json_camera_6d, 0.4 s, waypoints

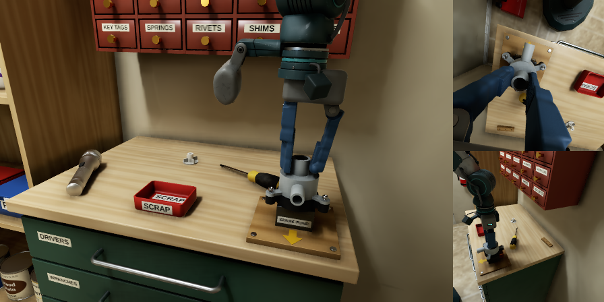R 105 20 451, -3 94 34, -96 -12 24, 28. Camera 284, 3 -94 -34
{"arm": {"position": [0.105, 0.020, 0.451], "rotation": [-0.269, 0.317, -0.910, -0.963, -0.121, 0.242], "gripper": 0.028}}

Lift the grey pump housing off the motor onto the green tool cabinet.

{"arm": {"position": [0.106, 0.013, 0.449], "rotation": [-0.269, 0.317, -0.910, -0.963, -0.121, 0.242], "gripper": 0.000}}
